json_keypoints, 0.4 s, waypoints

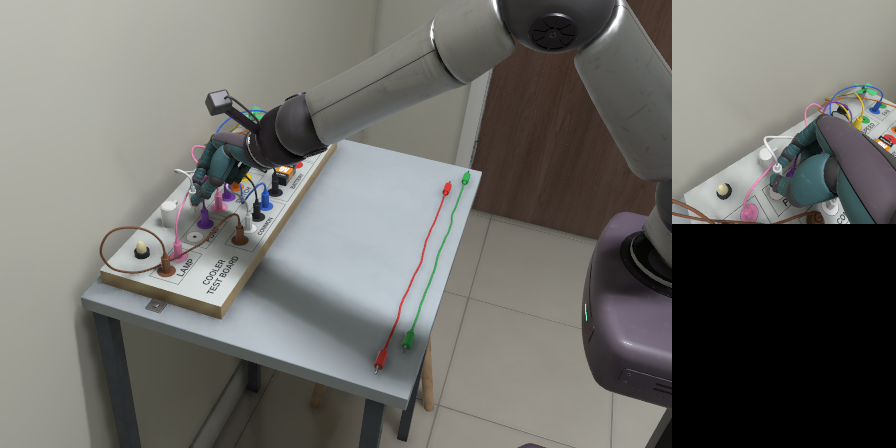R 714 43 927, 46 34 -82, 57 -82 -2, 1, tips 15 35 124, 16 57 125, 7 45 65, -10 42 57, -21 41 52. Base. Camera 288 787 1534, 22 -76 -61, -94 -32 7
{"arm": {"points": [658.9, 2.5, 1026.1, 708.0, 51.5, 927.6, 720.0, 34.2, 927.2], "thumb": [15.2, 34.8, 124.3], "index": [16.1, 57.3, 125.2], "middle": [6.9, 44.6, 64.5], "ring": [-10.0, 42.3, 57.5], "little": [-21.3, 40.8, 52.0]}, "base": [0.0, 0.0, 0.000]}

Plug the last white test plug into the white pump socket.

{"arm": {"points": [659.9, 4.9, 983.9, 709.5, 53.8, 885.6, 721.1, 37.0, 885.2], "thumb": [16.0, 40.6, 122.9], "index": [17.0, 51.7, 123.4], "middle": [6.7, 44.1, 64.4], "ring": [-10.2, 42.9, 57.4], "little": [-21.0, 40.8, 52.0]}, "base": [-0.6, 0.4, 0.000]}
